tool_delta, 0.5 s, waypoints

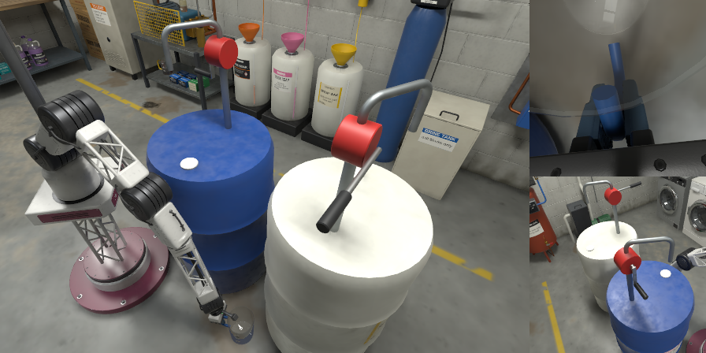R -208 1526 605, 17 98 -4, -24 0 -97, 14. Camera 1645, 0 68 74, 100 0 0

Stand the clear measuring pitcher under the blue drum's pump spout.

R533499316500500501486
